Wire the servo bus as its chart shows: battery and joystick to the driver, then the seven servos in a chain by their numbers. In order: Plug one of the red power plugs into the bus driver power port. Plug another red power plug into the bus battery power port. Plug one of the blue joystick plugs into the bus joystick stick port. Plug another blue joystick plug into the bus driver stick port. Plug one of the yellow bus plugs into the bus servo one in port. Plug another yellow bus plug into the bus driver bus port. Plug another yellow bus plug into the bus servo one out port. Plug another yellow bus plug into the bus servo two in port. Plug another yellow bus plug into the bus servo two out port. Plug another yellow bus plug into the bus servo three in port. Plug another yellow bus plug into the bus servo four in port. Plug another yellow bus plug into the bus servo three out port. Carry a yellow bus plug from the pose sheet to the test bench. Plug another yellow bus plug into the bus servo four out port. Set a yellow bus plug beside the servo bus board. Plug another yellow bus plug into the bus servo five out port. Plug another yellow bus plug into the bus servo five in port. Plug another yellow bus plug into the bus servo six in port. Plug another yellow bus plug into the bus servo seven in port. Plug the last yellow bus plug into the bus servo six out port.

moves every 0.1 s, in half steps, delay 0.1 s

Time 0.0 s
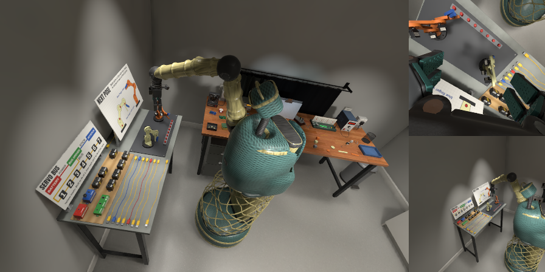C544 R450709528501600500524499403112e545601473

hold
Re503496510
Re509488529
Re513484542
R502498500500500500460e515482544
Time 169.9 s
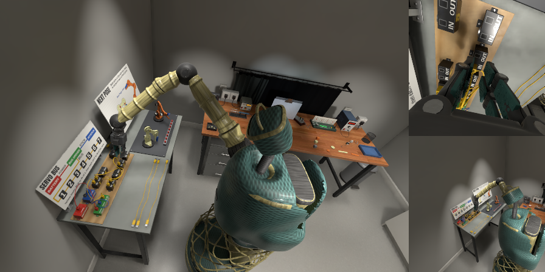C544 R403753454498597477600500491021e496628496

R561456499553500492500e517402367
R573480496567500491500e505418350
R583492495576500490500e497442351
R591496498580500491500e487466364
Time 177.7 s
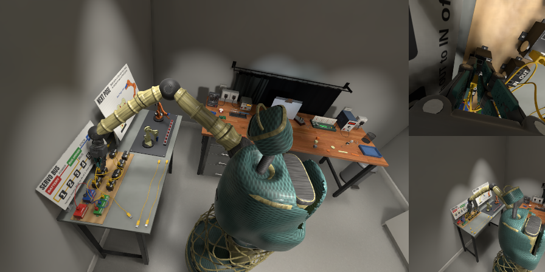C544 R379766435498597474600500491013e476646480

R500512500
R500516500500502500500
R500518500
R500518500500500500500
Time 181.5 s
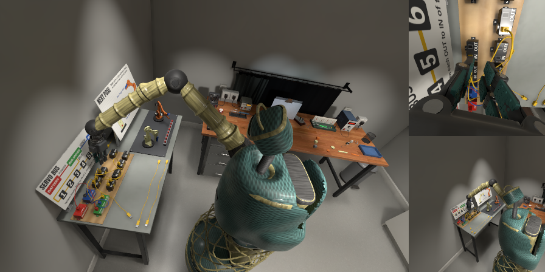C544 R385745429497600491592500460021e484622461

R550502445531566475500
R551500441527568471500
R551500437524568466506
R551502437520568462500
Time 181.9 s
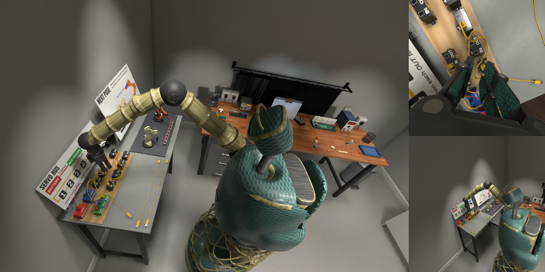C544 R396744418515598511562500421021e484618429

R553504438514568461500
R553502440511570459500
R553500438505570458500
R551500437499568458500
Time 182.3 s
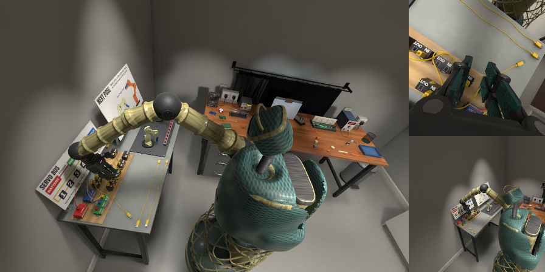C544 R407744406545589507515500401027e480626416

R551502437495568459500
R549508437488570460500
R549518437482570462500
R547540437478570463500
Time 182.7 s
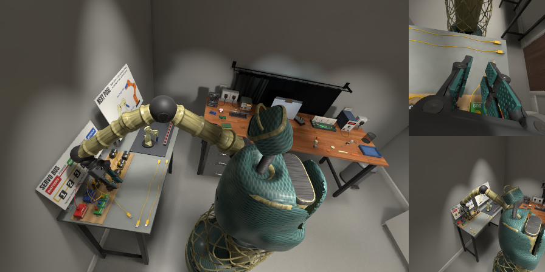C544 R418744392565572476465500406027e476631419

R545562439476568467500
R540576448477558473500
R533582457480544482500e472548551
R521582470489528491500
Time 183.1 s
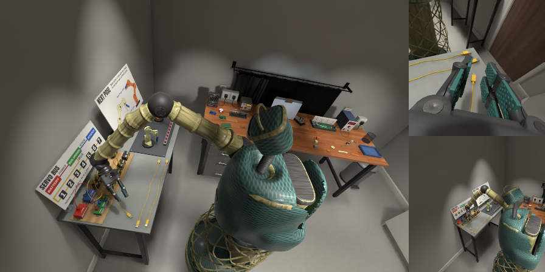C544 R428756379559550437427501432027e471637433

R512580479
R507562489498504500500
R505542494
R504520498
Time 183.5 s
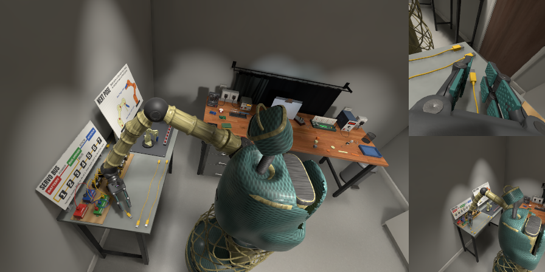C544 R431772375553544428419501441027e465648436

hold
hold
hold
R503500494
